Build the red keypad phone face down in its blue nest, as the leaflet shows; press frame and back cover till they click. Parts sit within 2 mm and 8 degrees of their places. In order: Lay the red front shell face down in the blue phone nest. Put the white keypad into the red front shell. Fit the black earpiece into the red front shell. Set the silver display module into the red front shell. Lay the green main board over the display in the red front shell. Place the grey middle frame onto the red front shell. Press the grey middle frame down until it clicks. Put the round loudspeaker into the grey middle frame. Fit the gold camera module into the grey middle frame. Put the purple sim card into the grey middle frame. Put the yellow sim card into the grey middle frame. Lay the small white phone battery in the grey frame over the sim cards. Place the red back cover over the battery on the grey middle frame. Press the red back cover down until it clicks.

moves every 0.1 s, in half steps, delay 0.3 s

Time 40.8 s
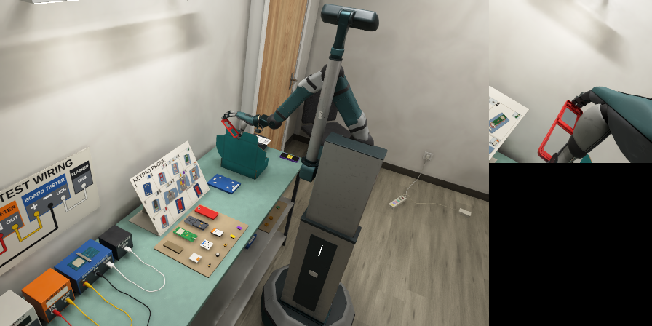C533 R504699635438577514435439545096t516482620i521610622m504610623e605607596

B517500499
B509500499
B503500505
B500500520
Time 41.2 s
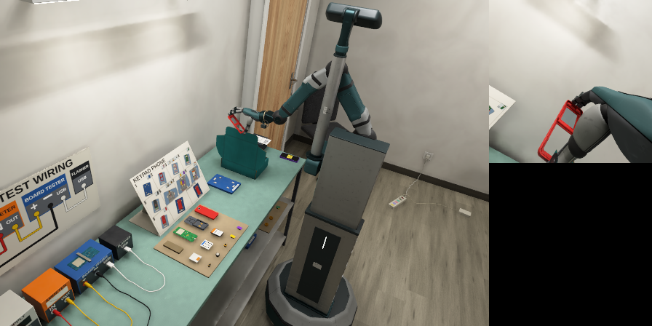C533 R511699648438577515435439545096t516482620i521610622m504610623e613607608

R500500497 B500500538
R500500497 B500500547
Rt499507502m501498500 B500500542
B499500526
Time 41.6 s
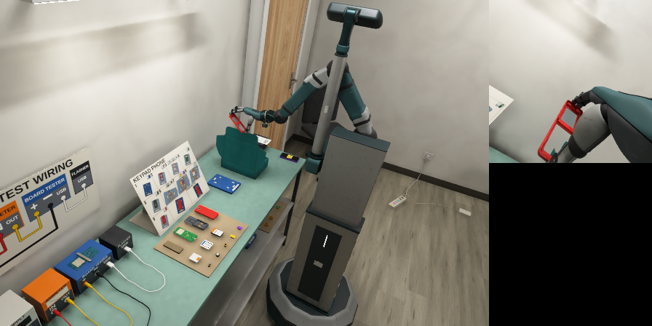C533 R511699647437577514435439544096t516482620i521610622m504610623e613607610

hold
R501500504
hold
hold
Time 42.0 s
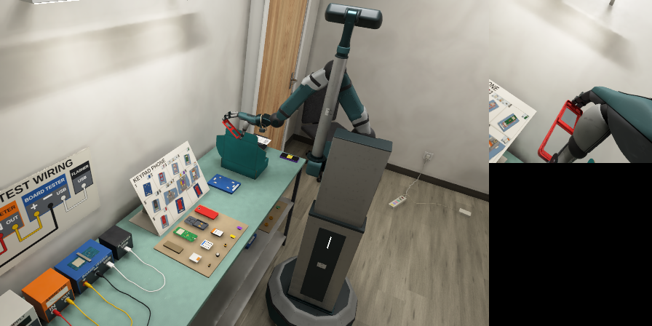C533 R504699631436577507430439537096t515482620i521610622m504610623e610607605

hold
R499512499499500496500
R499528499497500494500
R494550497494500489500
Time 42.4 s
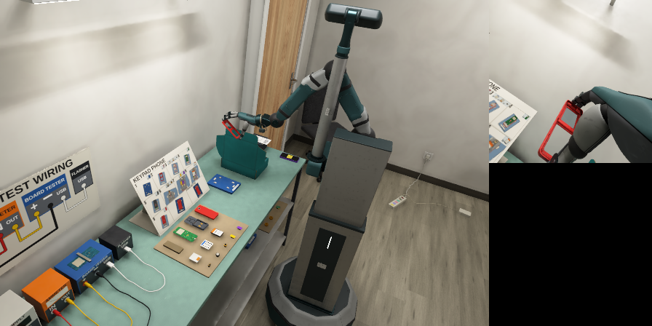C533 R504699631436577507430439537096t515483620i521610622m505610623e610607605

R493570496492500483500
R490584496490500479500
R490594496490500479500
R489600494489500477500
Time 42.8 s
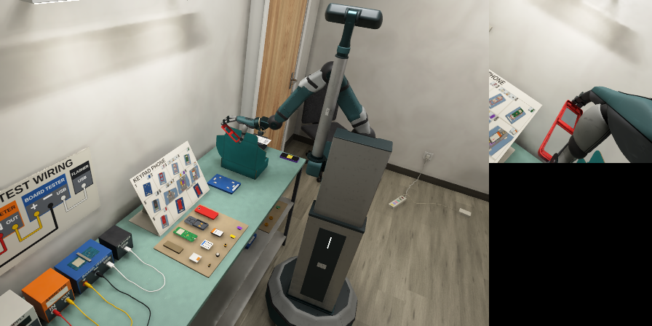C533 R503707630441581504426444538096t515483620i521610622m505611623e607609606

R489602494490500476500
R489600494490500476500i500494502m499498501
R490598496490502476500
R490600496490502476500
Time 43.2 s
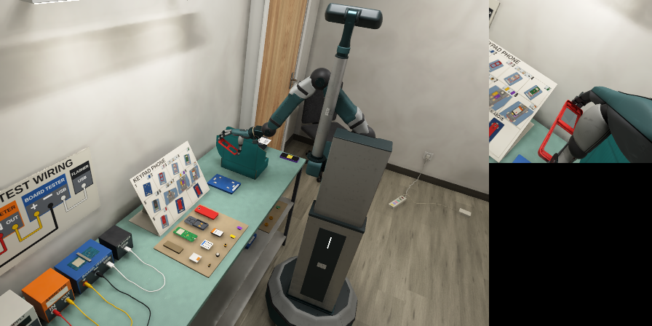C533 R501728629455589498419460542096t515483620i521610622m505611623e597618608

R489600494490502476500
R489600494490502476500
R490598496492502477500
R493590496493502482500
